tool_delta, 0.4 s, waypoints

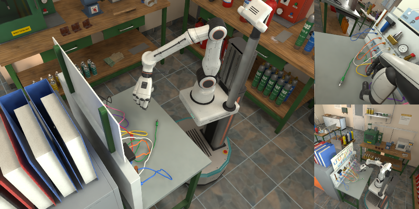R -45 1234 1026, 1 100 3, -26 3 -97, 11, tips 24 43 155, 25 90 157, 9 62 105, -14 57 94, -30 55 85. Base. Camera 1409, 1 77 64, 100 -1 0

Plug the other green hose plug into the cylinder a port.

R531515516510502452499t500499500i500499500m500500500r500500500l500500500 B500500500
